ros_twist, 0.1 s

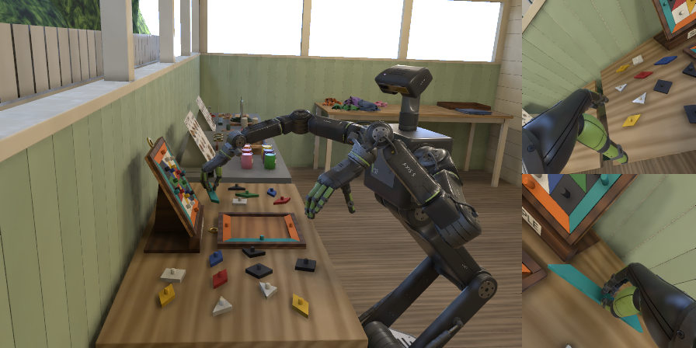R 639 -409 82, 0 -2 -100, 100 5 0, 5, tips 15 37 124, 24 55 125, 6 59 126, -10 41 57, -22 41 51. L 453 378 259, 0 0 -100, -100 0 0, 96, tips 15 12 123, 21 -106 124, 4 -106 125, -13 -107 122, -28 -104 102. Base. Camera 915 1416 666, -25 -93 -27, -97 25 3

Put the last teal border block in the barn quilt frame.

right_twist: {linear: {x: -0.134, y: 0.169, z: -0.001}, angular: {x: -0.01, y: -0.06, z: 1.26}}
right_gripper: {position: 0.000}
right_thumb: {thumb_x: -0.002, thumb_y: 0.011, thumb_z: -0.008}
right_index: {index_x: -0.005, index_y: -0.010, index_z: -0.012}
right_middle: {middle_x: 0.000, middle_y: 0.000, middle_z: 0.000}
right_ring: {ring_x: -0.002, ring_y: 0.013, ring_z: -0.005}
right_little: {little_x: 0.000, little_y: 0.000, little_z: 0.000}
left_twist: {linear: {x: 0.000, y: 0.000, z: 0.000}, angular: {x: 0.00, y: 0.00, z: 0.00}}
left_gripper: {position: 0.096}
left_thumb: {thumb_x: 0.000, thumb_y: 0.000, thumb_z: 0.000}
left_index: {index_x: 0.000, index_y: 0.000, index_z: 0.000}
left_middle: {middle_x: 0.000, middle_y: 0.000, middle_z: 0.000}
left_ring: {ring_x: 0.000, ring_y: 0.000, ring_z: 0.000}
left_little: {little_x: 0.000, little_y: 0.000, little_z: 0.000}
cmd_vel: {linear: {x: 0.000, y: 0.000}, angular: {z: 0.00}}
